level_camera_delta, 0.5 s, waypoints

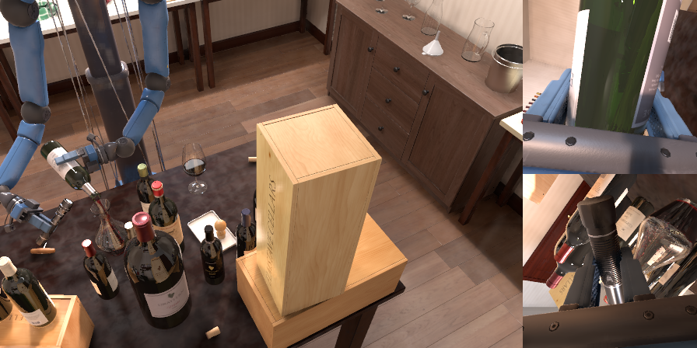R -718 1248 926, 86 28 -44, 10 74 66, 27. L -687 1130 1092, -86 -1 -51, -7 99 9, 78. Base. Camera 2188, 1 73 69, 100 -1 0

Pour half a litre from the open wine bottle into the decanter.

R499499501500500500473 L500499501500500500490 B500500500
